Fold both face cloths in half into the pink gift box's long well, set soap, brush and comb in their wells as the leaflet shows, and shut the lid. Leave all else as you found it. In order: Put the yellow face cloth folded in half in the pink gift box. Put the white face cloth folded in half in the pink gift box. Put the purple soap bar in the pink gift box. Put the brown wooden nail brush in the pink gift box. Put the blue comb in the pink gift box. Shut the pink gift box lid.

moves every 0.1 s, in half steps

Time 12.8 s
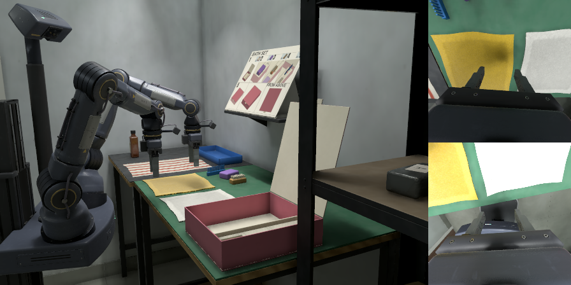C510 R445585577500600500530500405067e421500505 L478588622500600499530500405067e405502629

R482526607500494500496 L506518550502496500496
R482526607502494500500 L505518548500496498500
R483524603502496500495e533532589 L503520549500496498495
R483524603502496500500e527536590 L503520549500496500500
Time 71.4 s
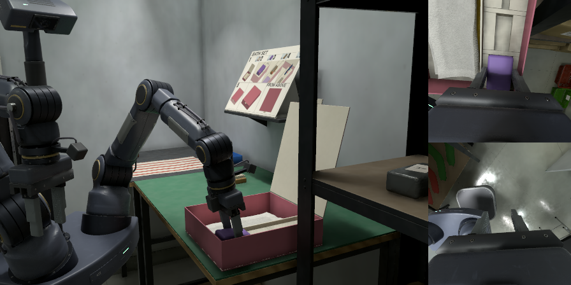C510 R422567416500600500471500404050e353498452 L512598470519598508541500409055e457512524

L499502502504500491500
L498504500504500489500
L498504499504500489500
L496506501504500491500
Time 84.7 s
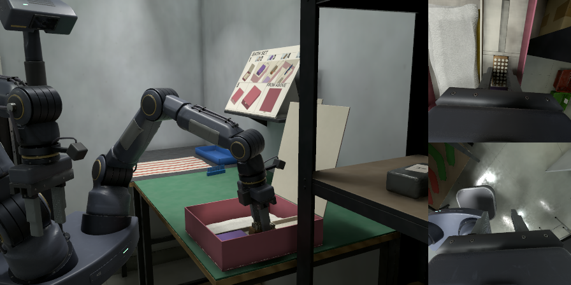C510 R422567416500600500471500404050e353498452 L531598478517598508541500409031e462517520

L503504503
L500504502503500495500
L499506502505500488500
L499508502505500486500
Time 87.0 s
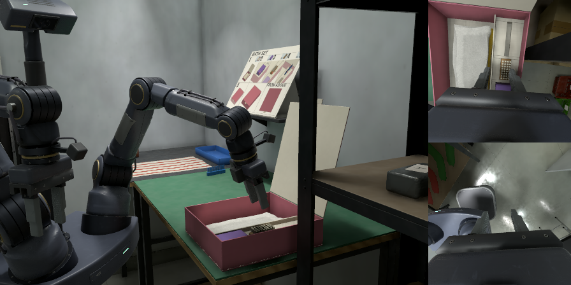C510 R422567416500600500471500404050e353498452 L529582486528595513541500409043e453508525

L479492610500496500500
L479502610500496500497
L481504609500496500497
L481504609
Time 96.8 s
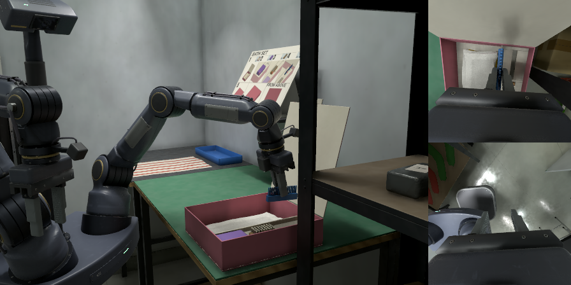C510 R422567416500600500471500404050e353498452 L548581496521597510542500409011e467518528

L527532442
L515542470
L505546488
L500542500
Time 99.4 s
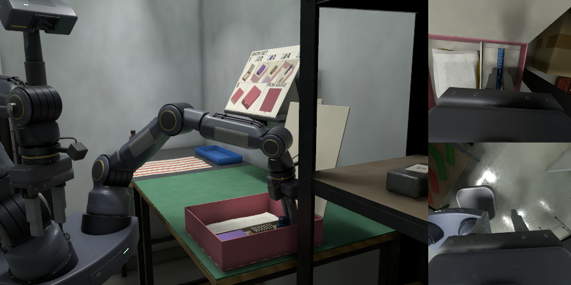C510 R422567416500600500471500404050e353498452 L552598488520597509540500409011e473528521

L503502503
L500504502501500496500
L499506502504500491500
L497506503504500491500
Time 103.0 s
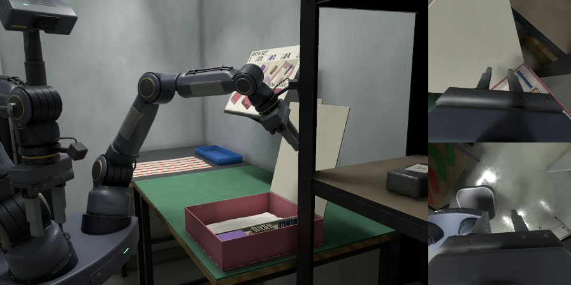C510 R422567416500600500471500404050e353498452 L561546504562578507469533411035e456506539

L509450522514532489500
L509450522516532488500
L507450523514532489504
L507448523514532489500
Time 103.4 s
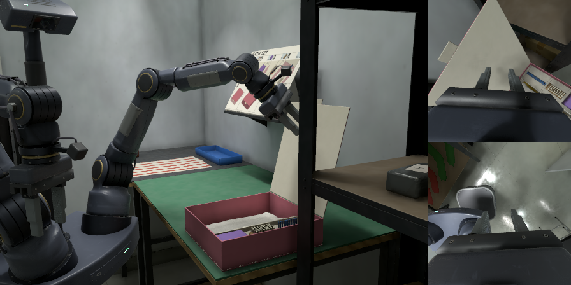C510 R422567416500600500471500404050e353498452 L563535509569572499452545425039e454503547

L507450523514532489500
L509450520514532489500
L507450523514532489503
L507450523515532486500
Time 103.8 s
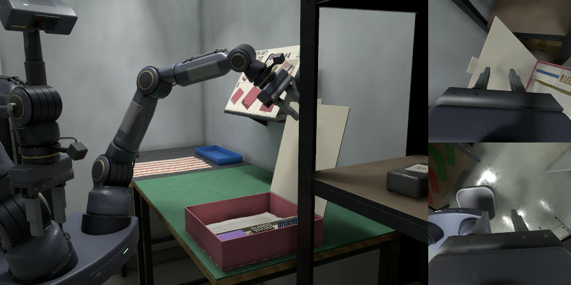C510 R422567416500600500471500404050e353498452 L565525514573567489440557444042e453502554

L509450522515532486500
L520454522514532489500
L532464523514530489500
L545484516510522491500
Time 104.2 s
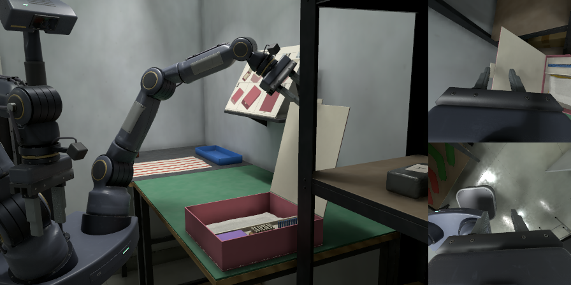C510 R422567416500600500471500404050e353498452 L570515518575562478435567465042e456504558

L547500509505512497500
L530506505
L509502502
L496496501500500498500
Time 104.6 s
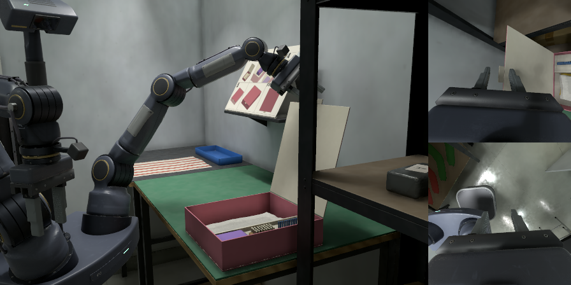C510 R422567416500600500471500404050e353498452 L577516520575562476434569471042e463509556

hold
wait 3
L498498500
hold
hold
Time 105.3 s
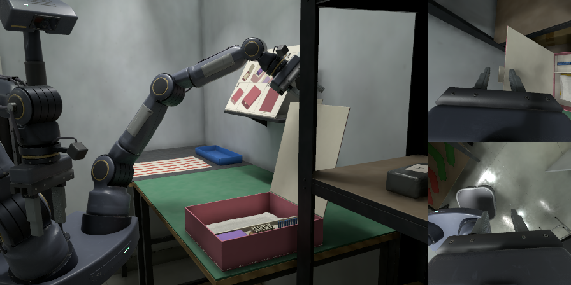C510 R422567416500600500471500404050e353498452 L576516520575561476434569471042e463508556

L502518501
L504536501
L500536502
L490522500
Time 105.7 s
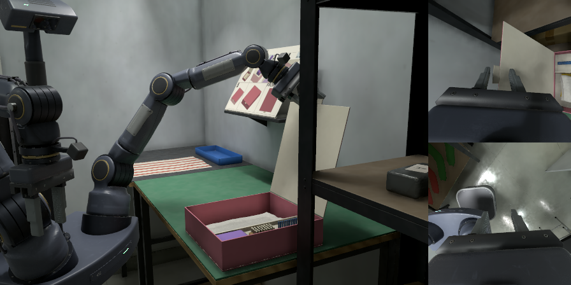C510 R422567416500600500471500404050e353498452 L577522519575561476434569471042e462508558

L473504492502498500500
L459494483504496499497
L440492473504496501500
L427490468507494503500
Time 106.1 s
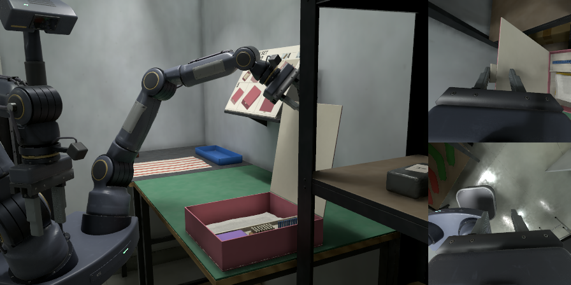C510 R422567416500600500471500404050e353498452 L569522516576561479435570471042e454503559

L418492464507494503500
L415494462508494500490
L411502463508492500500
L409510462509490502496
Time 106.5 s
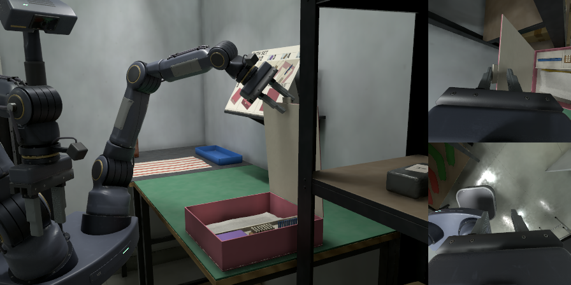C510 R422567416500600500471500404050e353498452 L551521508577563487437572472032e442497559

L404516459509492502500
L404524461509492502500
L407532462509490502500
L409540464508490500500
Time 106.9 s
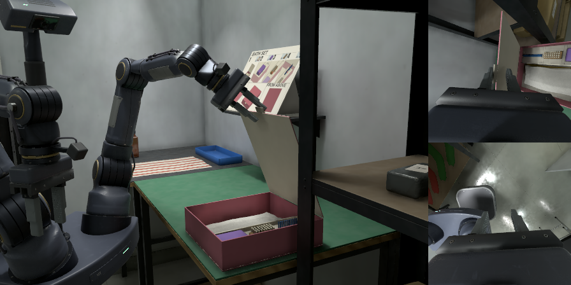C510 R422567416500600500471500404050e353498452 L531526499577564496438573472028e434495560

L416548464508490500500
L418558466509490502500
L423566469511492502500
L428572472511492502500
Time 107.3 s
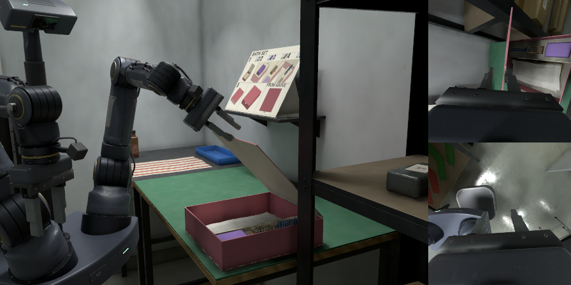C510 R422567416500600500471500404050e353498452 L513539492577564506440575473028e430494556

L434578472509490502500
L439584475509490502500
L446590480509490502500
L453592484508490500500
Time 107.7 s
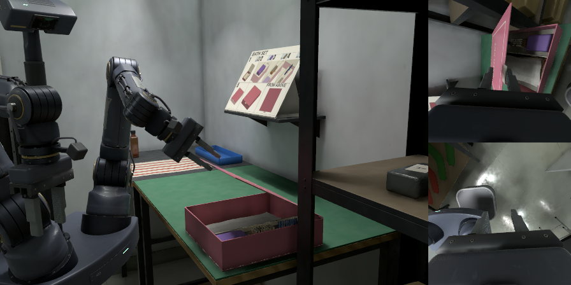C510 R422567416500600500471500404050e353498452 L500557486576563516441577474028e429494546

L462592488506492501500
L471592490506492501500
L478584493
L485572495502498500500
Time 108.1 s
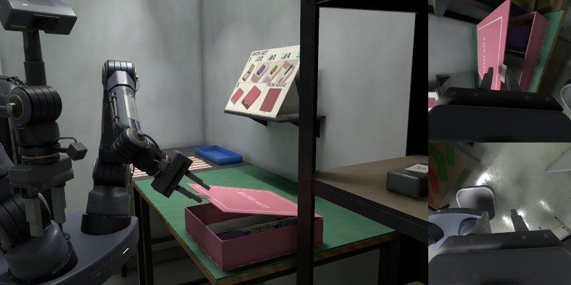C510 R422567416500600500471500404050e353498452 L493577483575562523443578474028e430497532

L489562498
L494550499
L496540501500500500500
L498532500
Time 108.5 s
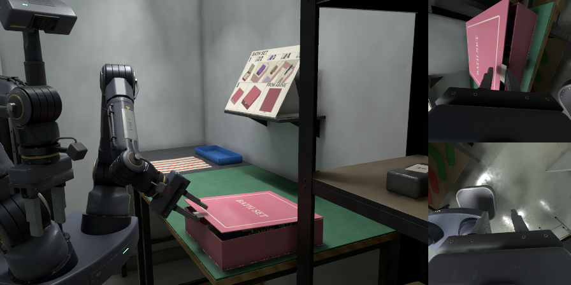C510 R422567416500600500471500404050e353498452 L492589483575562524444579475028e431500524

L498524500
L499520502
hold
L499502502
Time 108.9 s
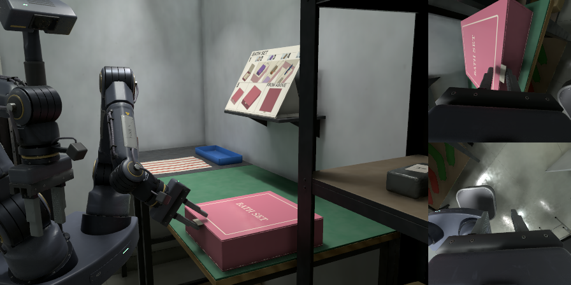C510 R422567416500600500471500404050e353498452 L491593483575562524444579475028e431501521

L499500502
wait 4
L501498504
hold
hold
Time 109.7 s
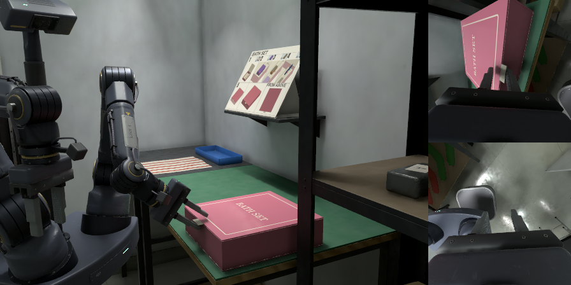C510 R422567416500600500471500404050e353498452 L492593483575562524444579475028e431501521

hold
L478480495
L460458489500500500516
L455436484
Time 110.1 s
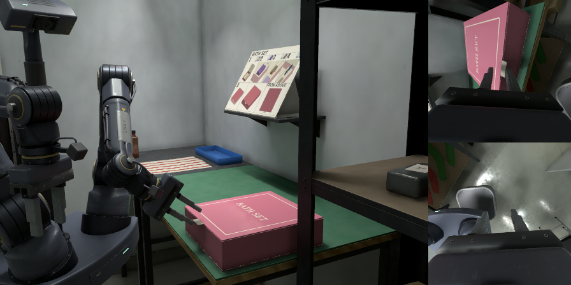C510 R422567416500600500471500404050e353498452 L486588481575562524443579475028e429500523

L464424486500500500532
L473424488
L484436492
L493460496
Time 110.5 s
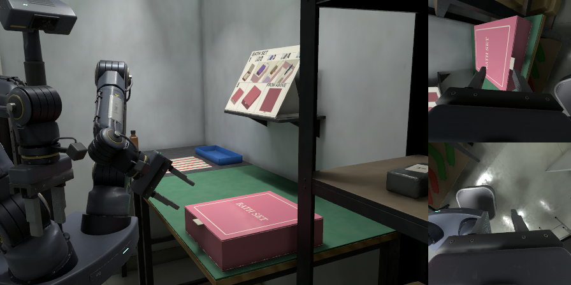C510 R422567416500600500471500404050e353498452 L481573478575562524443578475060e425497530

L498486500
hold
hold
hold
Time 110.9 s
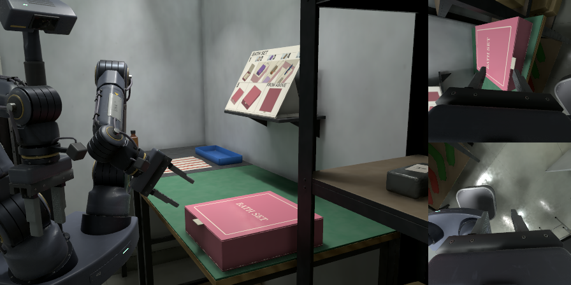C510 R422567416500600500471500404050e353498452 L481572478575562524443578475060e425496531

hold
hold
hold
hold
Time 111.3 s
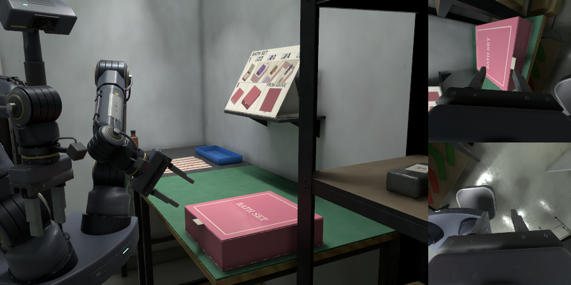C510 R422567416500600500471500404050e353498452 L481572478575562524443579475060e425496531

done
